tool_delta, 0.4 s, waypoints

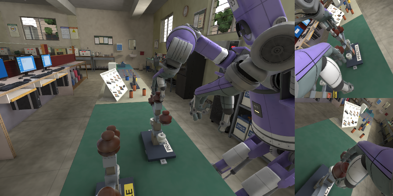R 54 196 567, -1 100 -1, -35 1 94, 43, tips 15 17 124, 24 75 126, 6 74 125, -10 43 56. L 175 184 331, 0 100 0, 50 0 -87, 60, tips 15 -9 125, 24 -84 125, 7 -84 125, -10 -40 66. Base. Camera 456, 1 34 94, 100 -2 0

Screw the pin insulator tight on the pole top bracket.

R501500501500500448505t499497500i500503500m500503500r500500500 L500500500500500500501t500501500i500500500m500500500r500500500 B500500500
